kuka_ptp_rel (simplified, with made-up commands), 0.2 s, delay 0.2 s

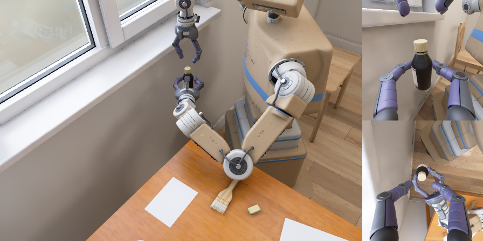R joints 153 -14 -113 72 -72 62 33, 358 -4 200, 0 0 -100, -79 62 0, 41, tips 0 -29 146, 0 29 147. L joints 51 32 -39 109 -56 21 144, 359 3 98, -13 -98 -15, -99 13 0, 37, tips 0 26 145, 0 -28 146. Torso joints 288. Camera 423 1011 937, -1 -68 -73, -100 8 -5

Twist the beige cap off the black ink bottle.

R: GRIP(41.6)
L: GRIP(22.0)
